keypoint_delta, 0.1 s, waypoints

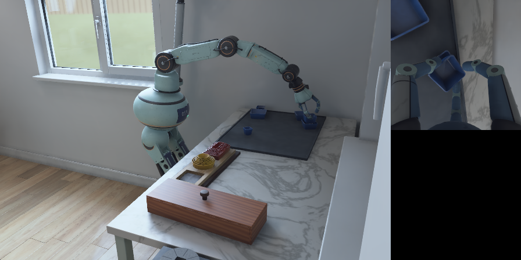R 595 611 1763, 50 87 -1, 41 -25 -88, 52, tips 0 -39 146, 20 11 143, -34 21 147. Base. Camera 700, -1 36 93, 100 4 0

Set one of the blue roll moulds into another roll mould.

R500521500508496486495503511t500512498i500500500m512484495 B500500500
